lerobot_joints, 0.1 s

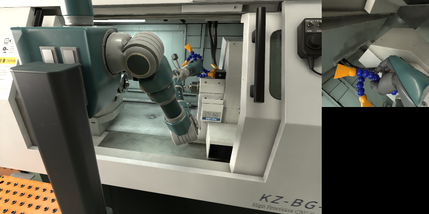R joints 18 20 -11 103 -58 -51 149, 662 -299 1282, 100 3 8, 1 -98 22, 5, tips 14 33 124, 17 61 125, 6 45 63, -10 43 56, -22 41 51. Torso joints 905. Camera -407 -310 1480, 89 18 -42, 19 -98 0
{"j1.pos": 18.2, "j2.pos": 20.3, "j3.pos": -11.4, "j4.pos": 103.2, "j5.pos": -58.4, "j6.pos": -51.0, "j7.pos": 148.6, "grip.pos": 5, "thumb_x.pos": 13.6, "thumb_y.pos": 33.1, "thumb_z.pos": 123.6, "index_x.pos": 17.0, "index_y.pos": 61.2, "index_z.pos": 125.2, "middle_x.pos": 6.5, "middle_y.pos": 44.7, "middle_z.pos": 63.1, "ring_x.pos": -10.1, "ring_y.pos": 42.9, "ring_z.pos": 55.8, "little_x.pos": -21.7, "little_y.pos": 41.4, "little_z.pos": 50.8, "t1.pos": 904.7}

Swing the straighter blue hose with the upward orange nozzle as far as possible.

{"j1.pos": 16.9, "j2.pos": 20.8, "j3.pos": -13.0, "j4.pos": 102.0, "j5.pos": -64.3, "j6.pos": -49.1, "j7.pos": 150.5, "grip.pos": 0, "thumb_x.pos": 16.6, "thumb_y.pos": 51.4, "thumb_z.pos": 117.2, "index_x.pos": 19.4, "index_y.pos": 41.0, "index_z.pos": 117.0, "middle_x.pos": 6.4, "middle_y.pos": 44.7, "middle_z.pos": 63.1, "ring_x.pos": -10.3, "ring_y.pos": 43.5, "ring_z.pos": 55.5, "little_x.pos": -21.3, "little_y.pos": 41.4, "little_z.pos": 50.8, "t1.pos": 904.8}
